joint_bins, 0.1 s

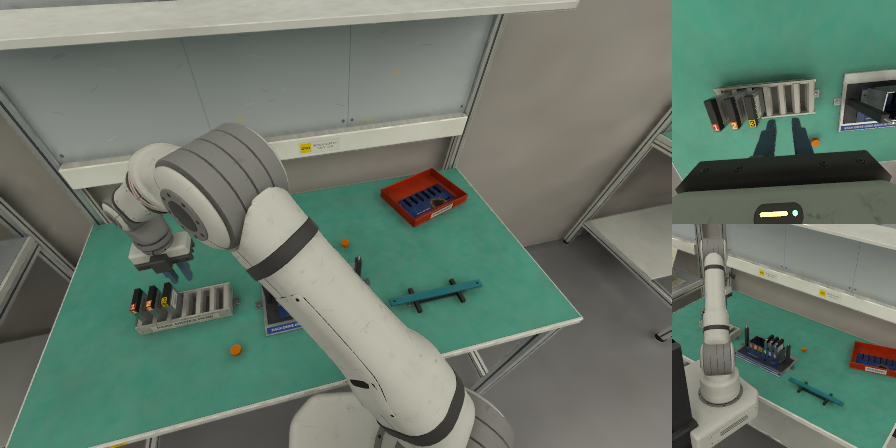R joints -53 43 85 -2 54 43, 431 486 161, 0 -4 -100, 19 -98 4, 22. Torso joints 564. Base. Camera 3 146 775, 68 -4 -73, -5 -100 0

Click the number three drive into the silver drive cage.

124 136 115 128 133 132 50 128 128 128 128
